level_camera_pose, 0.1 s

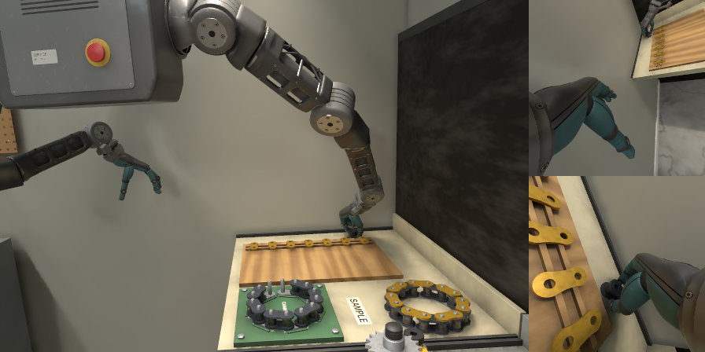R 290 440 1198, 25 94 21, -56 -4 83, 14, tips 15 26 124, 15 67 125, 6 43 73, -10 40 65. L -410 247 1131, 1 100 -1, -80 0 -61, 96, tips 15 12 123, 21 -106 124, 4 -106 125, -13 -107 122. Base. Camera 456, -1 18 98, 100 5 0
R572610549525594521444496583014t500500500i500500500m500500500r500500500 L398562533501600499420500439096t500500500i500500500m500500500r500500500 B500500500

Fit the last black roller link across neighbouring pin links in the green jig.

R572610549525594521444496583000t501509499i501491498m500500497r500500497 L397562533
